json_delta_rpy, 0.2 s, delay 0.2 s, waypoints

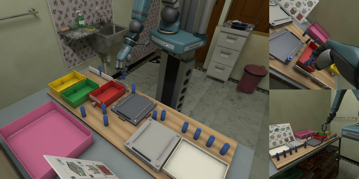R 476 103 1008, 0 -1 -100, 98 22 0, 12, tips 15 32 124, 23 58 125, 7 61 125. Base. Camera 878 754 1486, -46 -63 -63, -81 58 2

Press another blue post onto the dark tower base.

{"arm": {"position": {"x": -31.8, "y": 94.7, "z": -2.3}, "rotation": {"roll": 0.6, "pitch": 0.0, "yaw": 12.7}, "grip": 0.00, "thumb": {"thumb_x": 3.0, "thumb_y": 28.9, "thumb_z": -12.1}, "index": {"index_x": -2.4, "index_y": -14.1, "index_z": -6.0}, "middle": {"middle_x": -0.9, "middle_y": -13.5, "middle_z": -6.4}}}
